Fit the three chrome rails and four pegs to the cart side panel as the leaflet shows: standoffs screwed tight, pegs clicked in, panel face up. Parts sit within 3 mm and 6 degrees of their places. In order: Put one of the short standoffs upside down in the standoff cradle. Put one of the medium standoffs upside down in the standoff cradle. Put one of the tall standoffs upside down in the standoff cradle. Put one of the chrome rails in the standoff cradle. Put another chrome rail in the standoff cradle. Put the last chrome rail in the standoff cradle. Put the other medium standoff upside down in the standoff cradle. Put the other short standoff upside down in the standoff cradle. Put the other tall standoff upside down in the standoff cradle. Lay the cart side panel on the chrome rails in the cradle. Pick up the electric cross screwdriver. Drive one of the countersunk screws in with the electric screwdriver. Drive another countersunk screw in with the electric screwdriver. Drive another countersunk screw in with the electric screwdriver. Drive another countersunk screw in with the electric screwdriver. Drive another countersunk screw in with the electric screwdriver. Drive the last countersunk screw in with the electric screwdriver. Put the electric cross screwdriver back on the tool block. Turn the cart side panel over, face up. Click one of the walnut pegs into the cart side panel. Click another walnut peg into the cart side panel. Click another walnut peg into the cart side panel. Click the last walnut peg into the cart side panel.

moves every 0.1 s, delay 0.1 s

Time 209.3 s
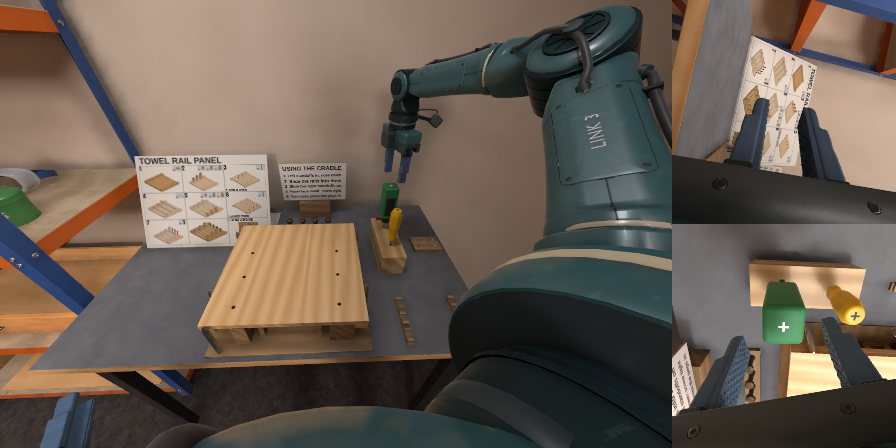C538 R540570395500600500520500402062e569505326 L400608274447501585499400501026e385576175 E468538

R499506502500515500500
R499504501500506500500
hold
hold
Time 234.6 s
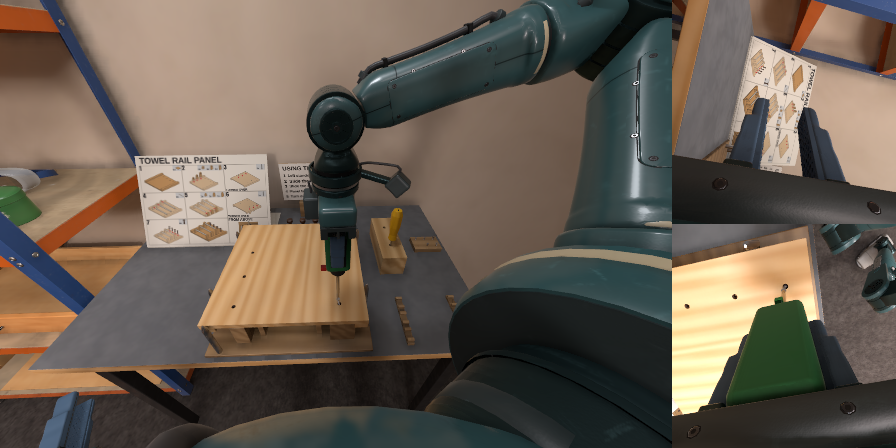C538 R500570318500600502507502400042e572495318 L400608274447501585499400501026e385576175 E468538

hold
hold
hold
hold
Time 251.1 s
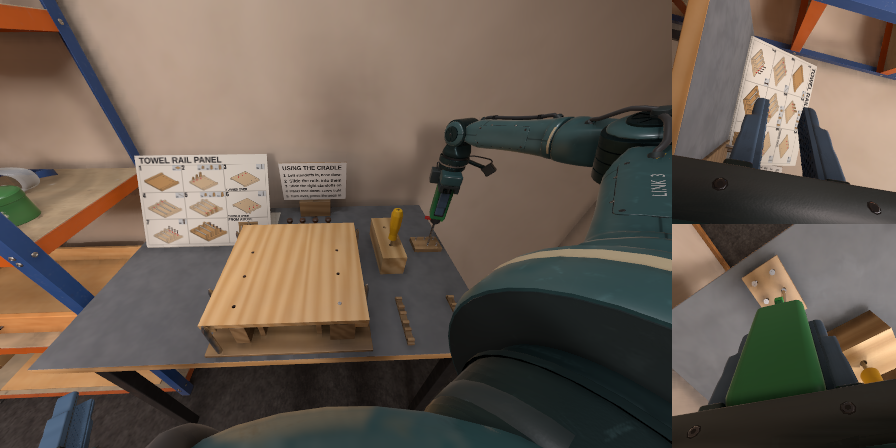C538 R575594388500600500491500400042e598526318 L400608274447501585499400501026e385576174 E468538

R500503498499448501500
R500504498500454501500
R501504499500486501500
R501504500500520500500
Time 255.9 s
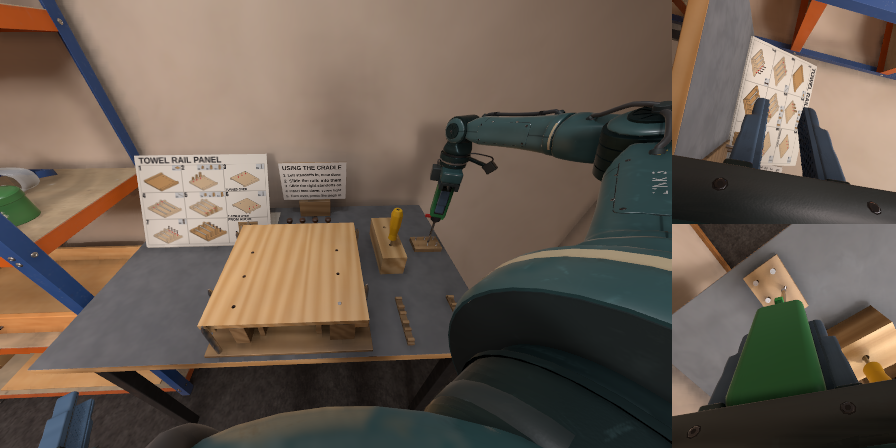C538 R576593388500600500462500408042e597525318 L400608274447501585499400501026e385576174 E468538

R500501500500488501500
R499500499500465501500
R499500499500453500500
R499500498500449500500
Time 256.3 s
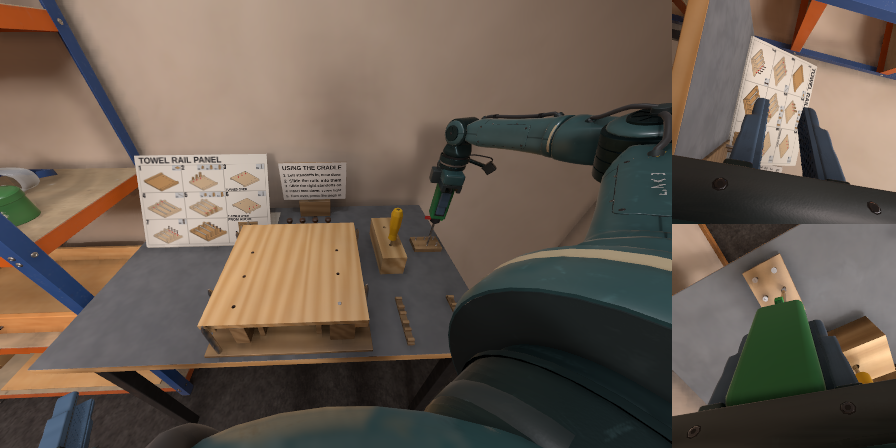C538 R575594388499600500500500400042e597526318 L400607274447501585499400501026e385576174 E468538

R500500498500448501500
R500501498499454501500
R500501499500486500500
R500501500500520500500
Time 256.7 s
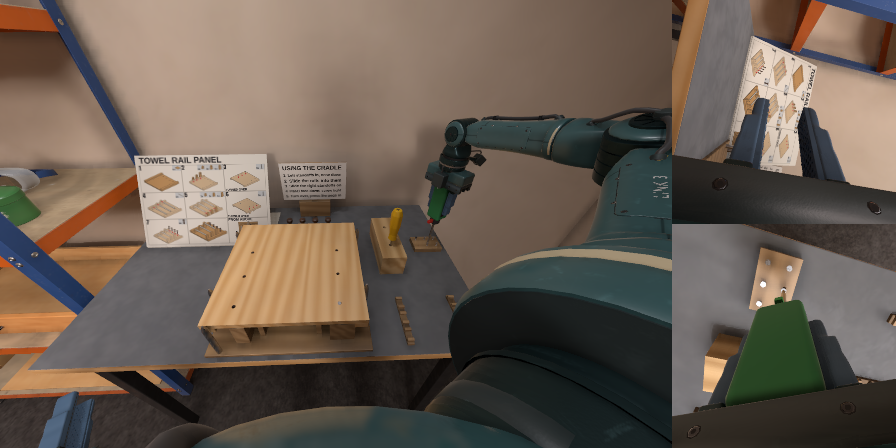C538 R575594388500600500552500414042e598526317 L400608274447501585499400501026e385576174 E468538

R500501501500537500500
R500501501500537500500
R500499501500524500500
R500497501500509500500
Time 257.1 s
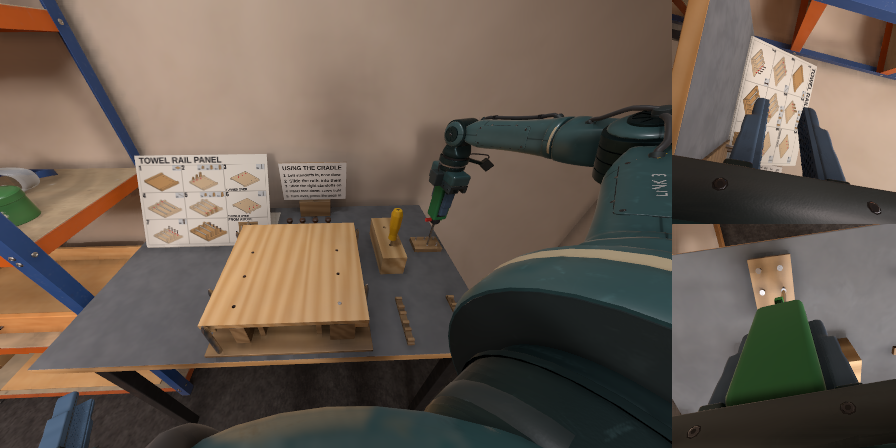C538 R575594388499600500507500400042e598526318 L400608274447501585499400501026e385576174 E468538

R500493500
R500488500
R500483500e502500499
R500481501
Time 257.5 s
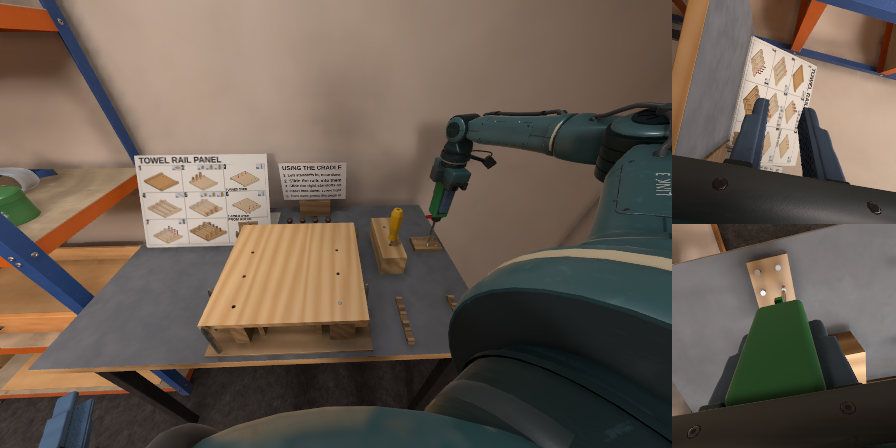C538 R575590388499600500506500400042e598525317 L400608274447501585499400501026e385576174 E468538

R500487500
hold
hold
hold
R494488495
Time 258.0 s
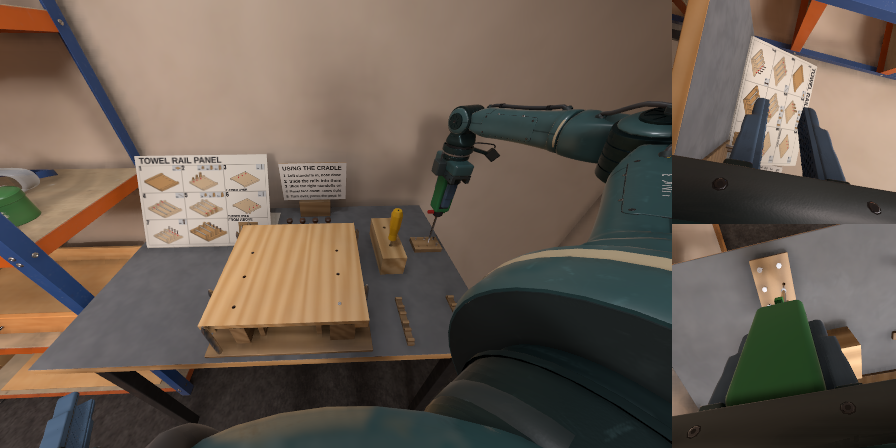C538 R575588388499600500506500400042e598525317 L400608274447501585499400501026e385576174 E468538

R488476489
R478467480
R470466472
R464465468500500500500
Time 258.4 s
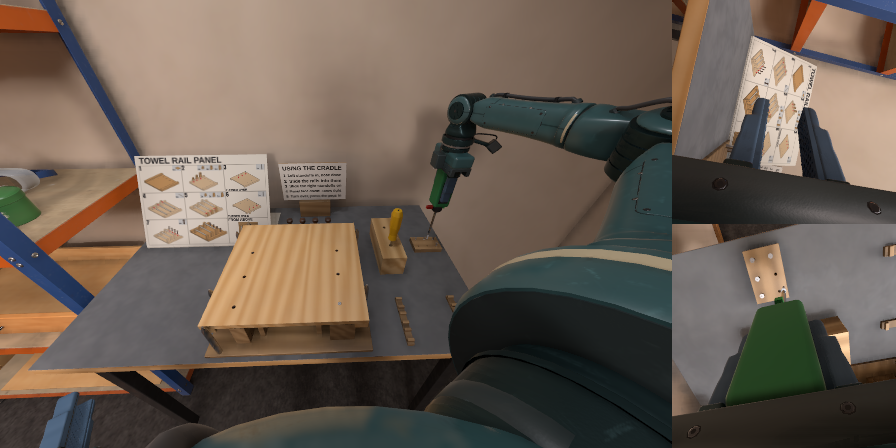C538 R569578382499600500506500400042e601524313 L400608274447501585499400501026e385576174 E468538

R463466466
R461468465
R459471465
R454481466
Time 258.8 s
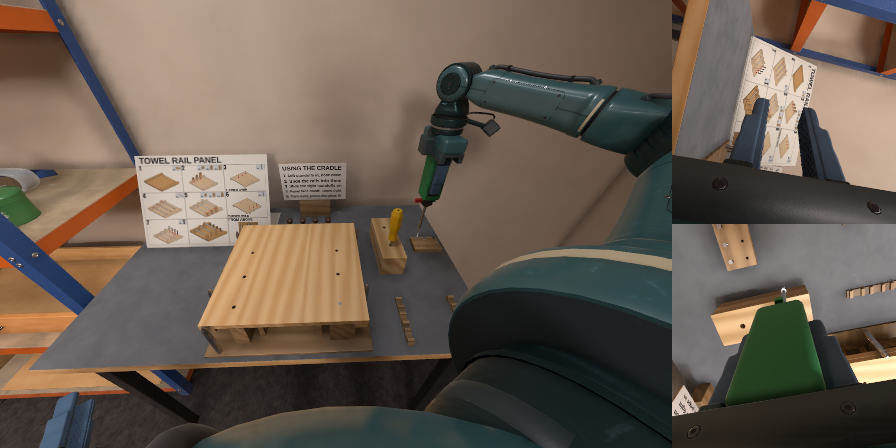C538 R553564367499600500506500400042e602519311 L400608274447501585499400501026e385576174 E468538

R450492468500501501500
R447498469
R445500470
R444500471e470475511
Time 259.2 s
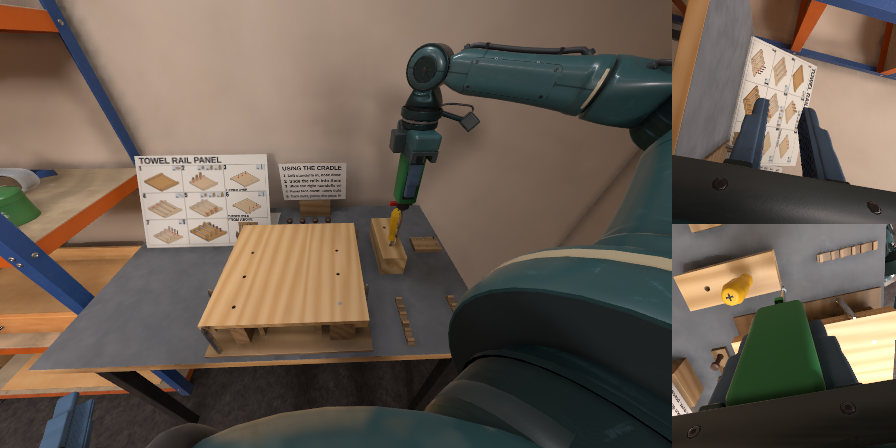C538 R532561354499600500506501400042e594509313 L400608274447501585499400501026e385576174 E468538

R445500471
R447500472
R451501474
R463506480
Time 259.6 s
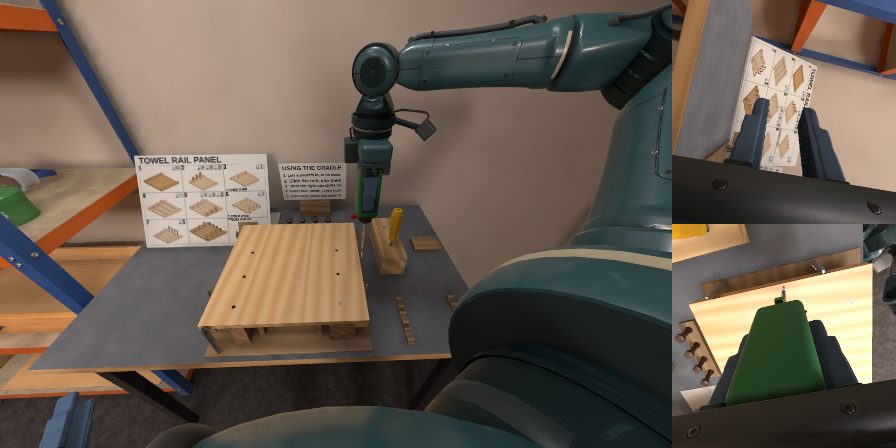C538 R509561342499600500506500400042e579498317 L400608274447501585499400501026e385576174 E468538

R476509487
R488507494
R496502498499500501500
R499500500
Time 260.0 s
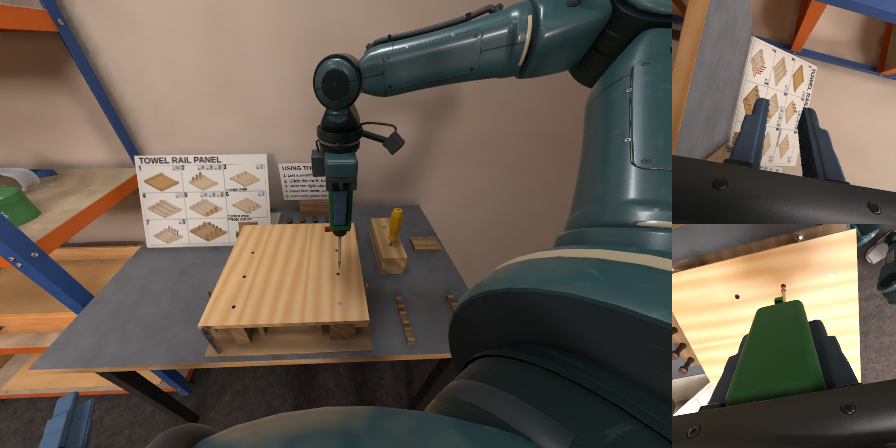C538 R501564337499600500506500400042e573497319 L400608274447501585499400501026e385576174 E468538

hold
hold
R499502501
R498505502
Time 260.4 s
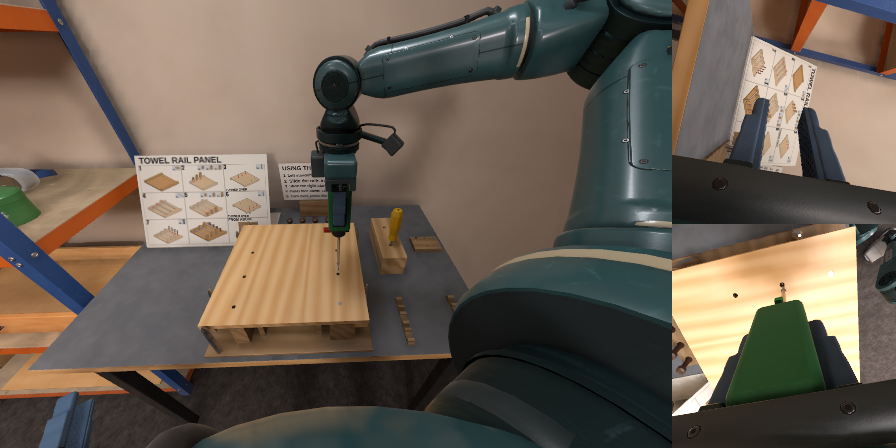C538 R501564337498600499506499400042e573497319 L400608274447501585499400501026e385576174 E468538

R499506502
R500505501
R500507499
R500509499
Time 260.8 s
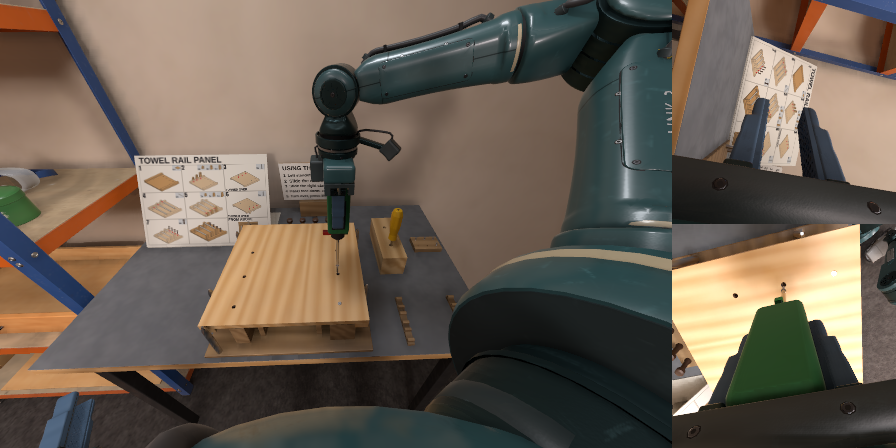C538 R500567338498600499506499400042e572498320 L400608274447501585499400501026e385576174 E468538

R500509500
R500509500
R500507500
R500505500
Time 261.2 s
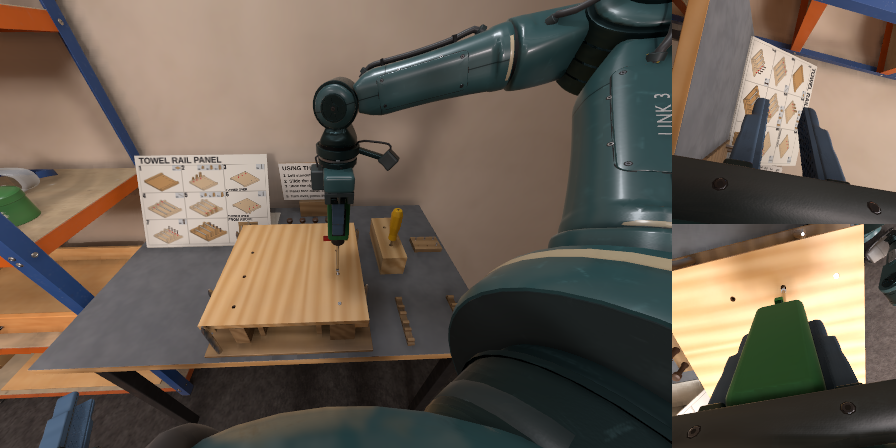C538 R500571338498600499506499400042e572499321 L400608274447501585499400501026e385576174 E468538

R500504500
hold
hold
hold
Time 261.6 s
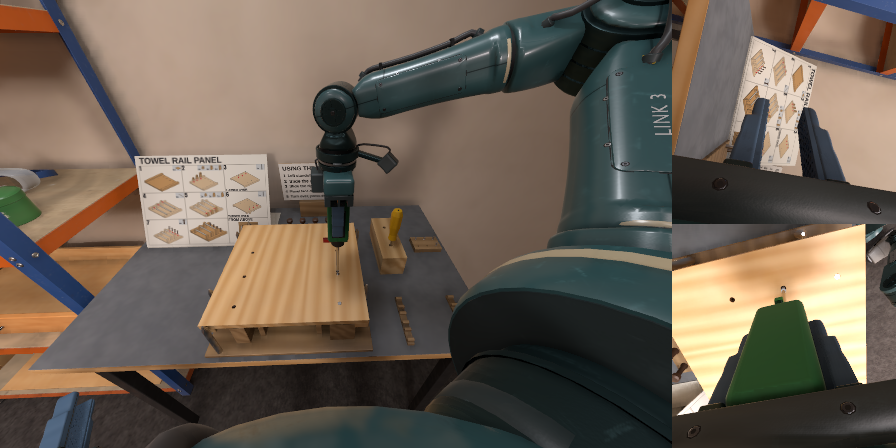C538 R500571338498600500506500400042e572499321 L400608274447501585499400501026e385576175 E468538

R500506500
R500508500
R500509500
hold
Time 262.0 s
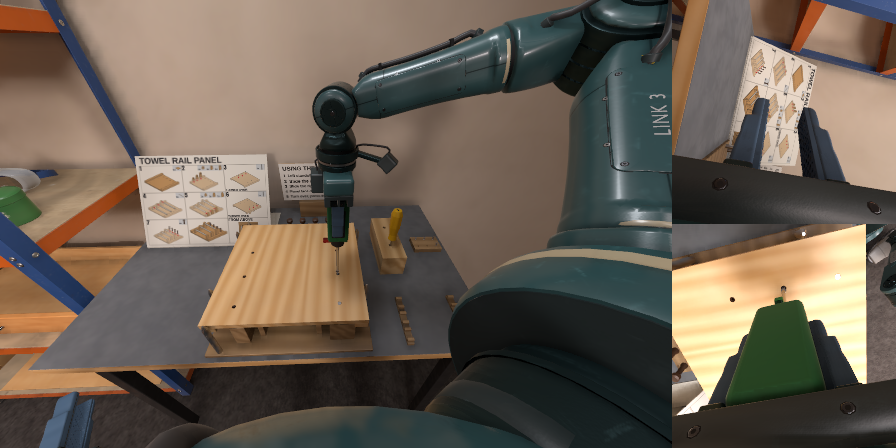C538 R500572338499600500506500400042e571499321 L400608274447501585499400501026e385576175 E468538

R500510500
hold
hold
hold
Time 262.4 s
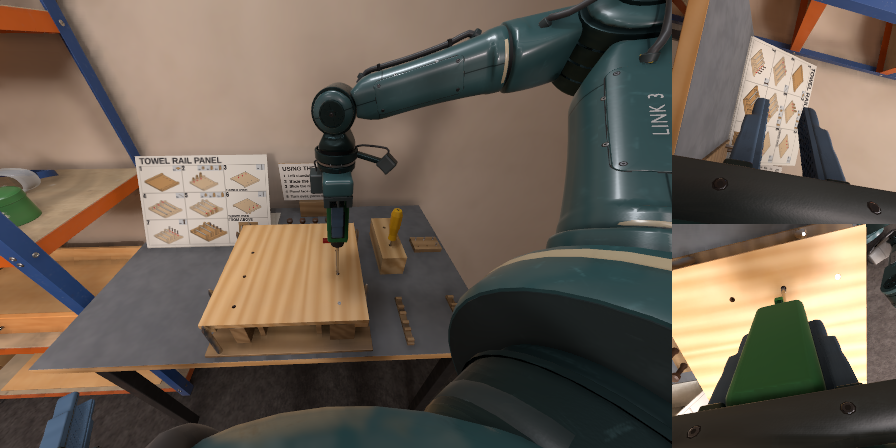C538 R500572338499600500506500400042e571499321 L400608274447501585499400501026e385576175 E468538

R501510500
hold
hold
hold
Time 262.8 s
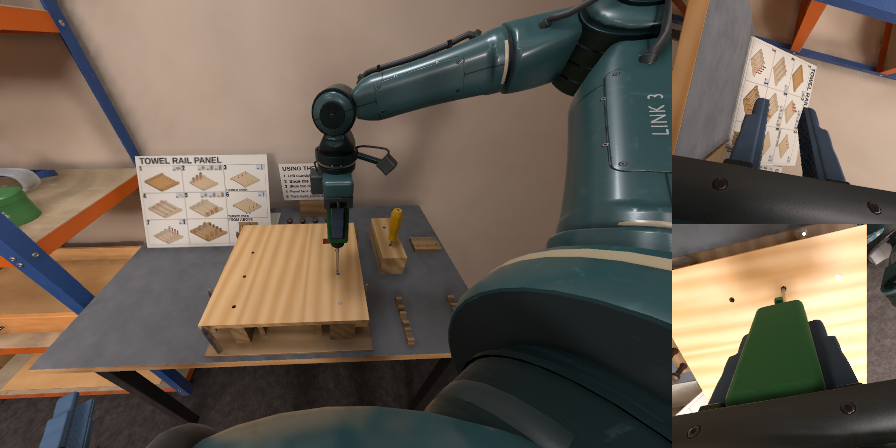C538 R500572338499600500506500400042e571499321 L400608274447501585499400501026e385576175 E468538

R500510500
hold
R500510500
hold
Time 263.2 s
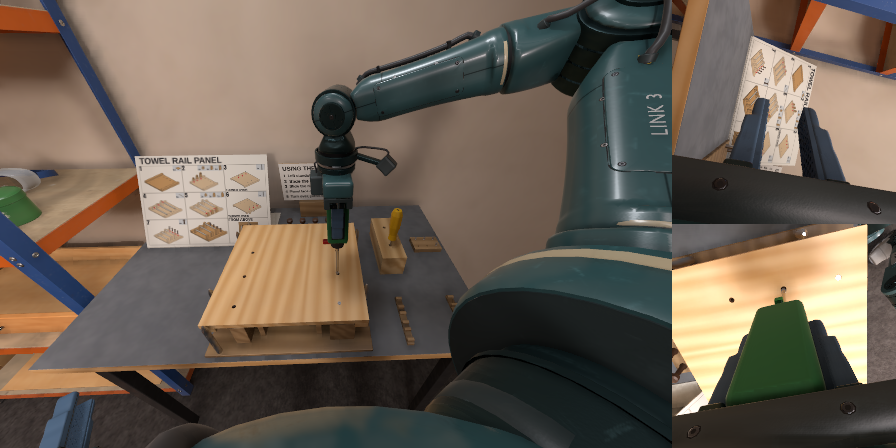C538 R500572338499600500507500400042e571499322 L400608274447501585499400501026e385576175 E468538

R501510500
hold
hold
R500510500
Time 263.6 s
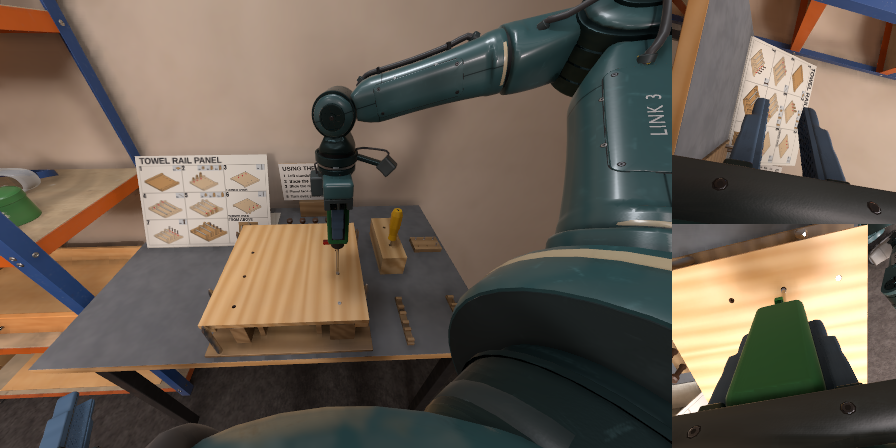C538 R500573338499600500507500400042e571499322 L400608274447501585499400501026e385576175 E468538

R500510500
hold
R500510500
hold
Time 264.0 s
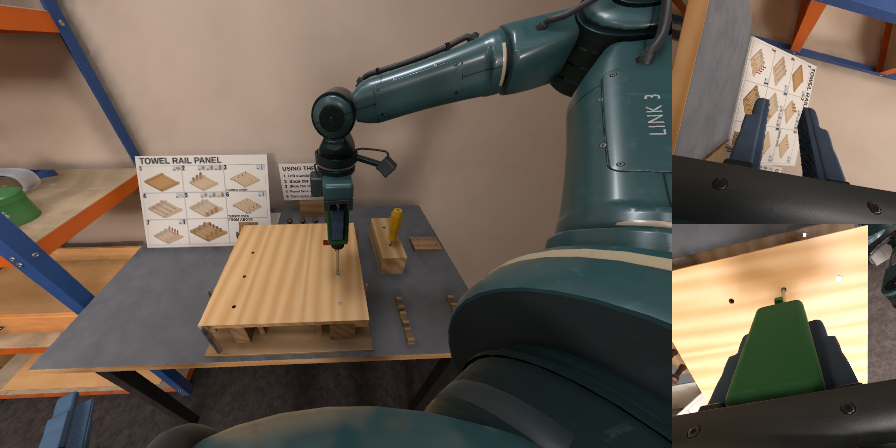C538 R500573338499600500507500400042e571499322 L400608274447501585499400501026e385576175 E468538

R500510500
hold
R500510500
hold
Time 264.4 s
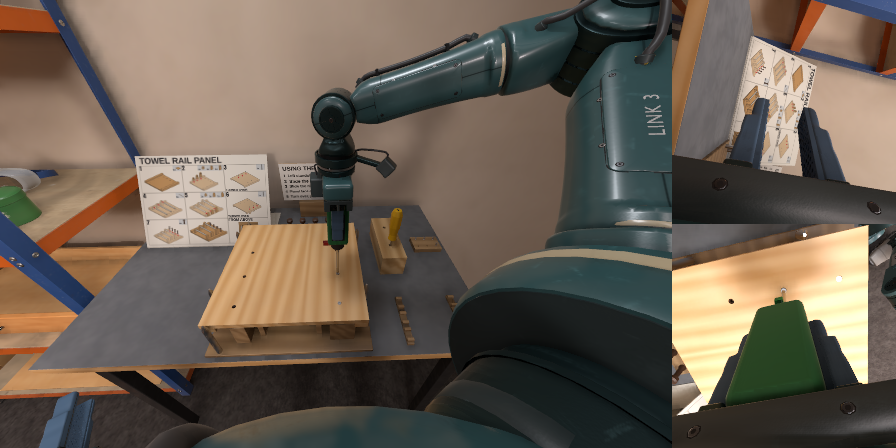C538 R500573338499600500507500400042e571499322 L400608274447501585499400501026e385576175 E468538

R500510500
hold
R500510500
hold
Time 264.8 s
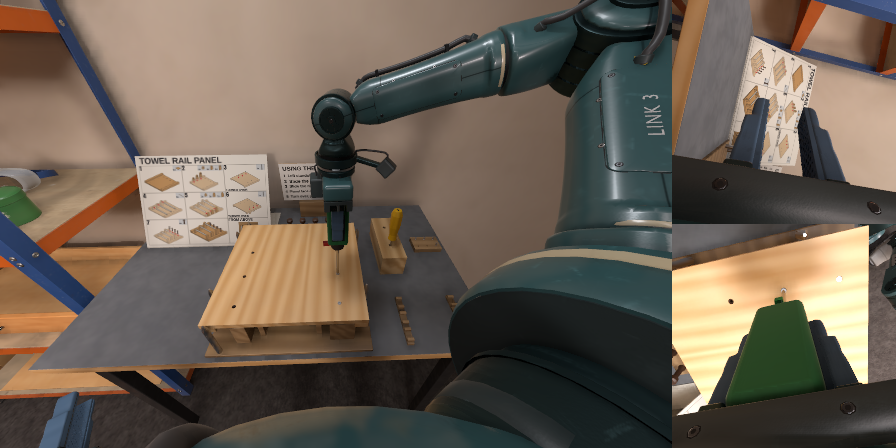C538 R500574338499600500507500400042e571499322 L400608274447501585499400501026e385576175 E468538

R500510500
hold
R500510500
hold
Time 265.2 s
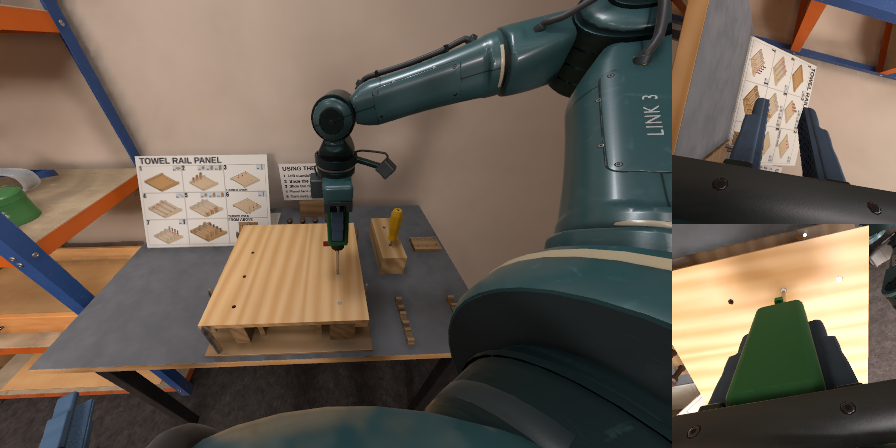C538 R500574338499600500507500400042e570499322 L400608274447501585499400501026e385576175 E468538

R500510500
hold
R500511500
hold
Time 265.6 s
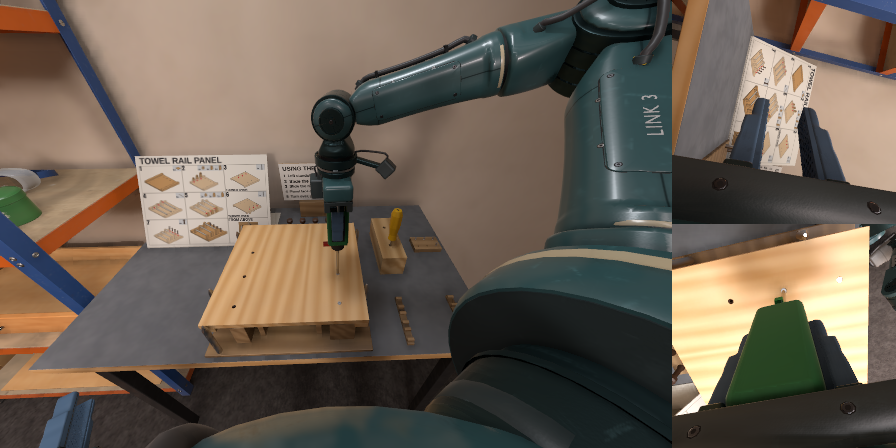C538 R500574338499600500508500400042e570499322 L400608274447501585499400501026e385576175 E468538

R500511500499502502500
hold
hold
R503498503
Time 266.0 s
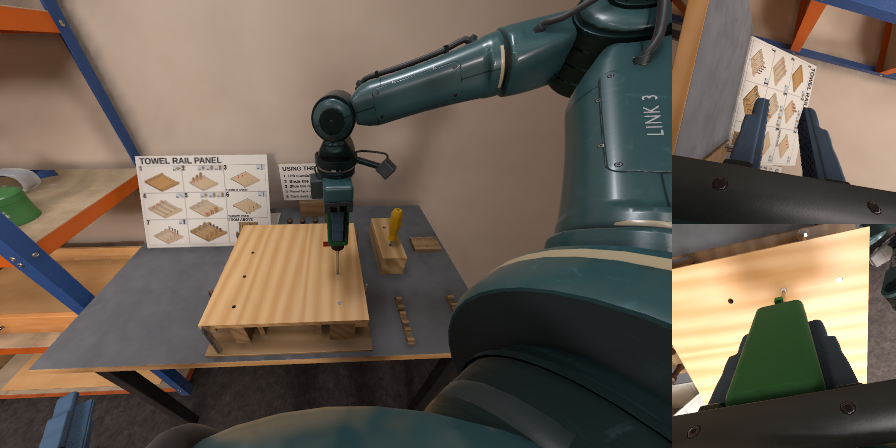C538 R500574338499600500508500400042e571499322 L400608274447501585499400501026e385576175 E468538

R509485506
R523474514
R536471521
R545479528
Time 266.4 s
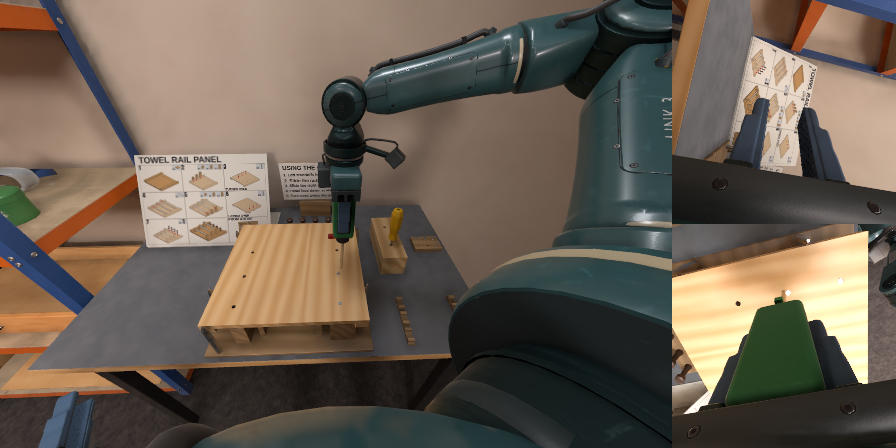C538 R507567342497600499506500400042e580501318 L400607274447501585499400501026e385576174 E468538

R551488531
R553494532
R554496532
R554498532
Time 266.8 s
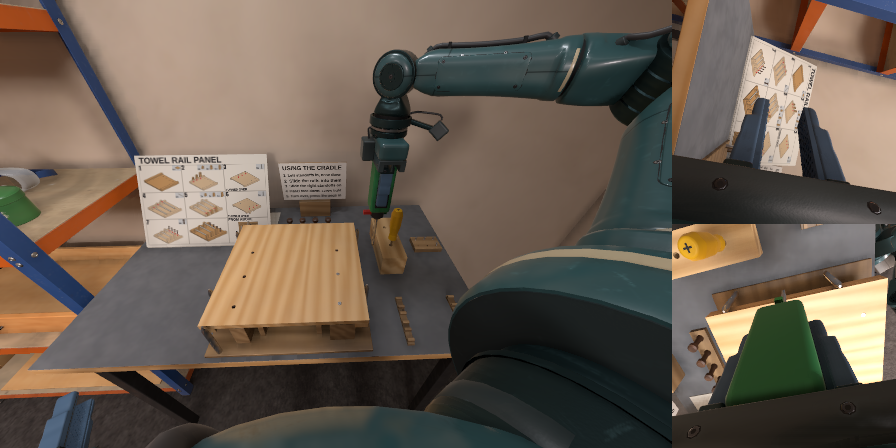C538 R528562355497600499506499400042e594510314 L400608274447501585499400501026e385576174 E468538

R554500532
R554502533
R554504532
R553510532501500498500
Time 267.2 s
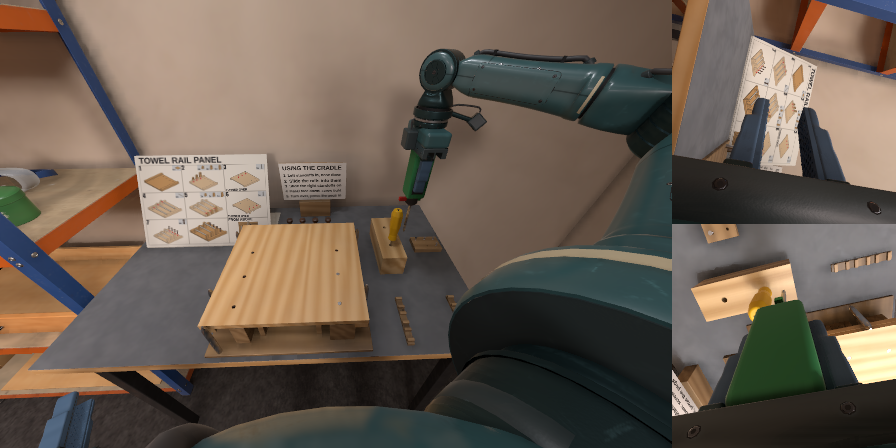C538 R551563369497600499506500400042e601518312 L400608274447501585499400501026e385576174 E468538

R551517531
R547527528500499499500
R542534525
R536539521
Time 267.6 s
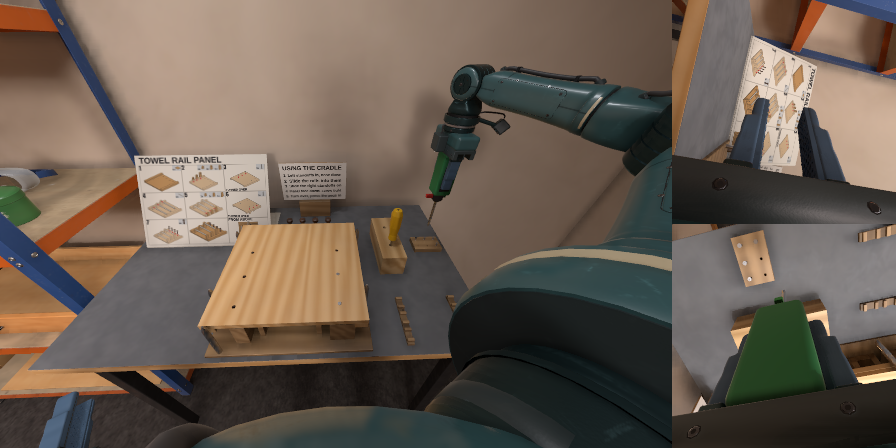C538 R571572381498600499506499400042e602523313 L400608274447501585499400501026e385576174 E468538

R530538518
R520532512
R511524507
R504512503
